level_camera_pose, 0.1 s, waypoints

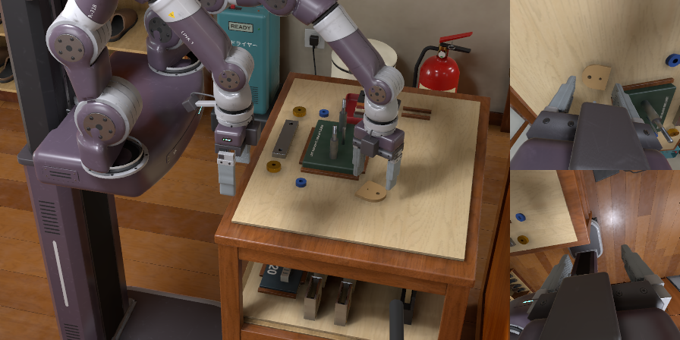R -45 968 1284, -1 100 0, -25 0 -97, 94. L 246 1102 1446, -1 100 0, -79 0 61, 70. Base. Camera 1162, -1 60 80, 100 1 0
R489742571499600500475500403094 L562776612499600500421500561070 B500500500

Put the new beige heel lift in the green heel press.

R489742571500600500475500403094 L562780611500600500421499561070
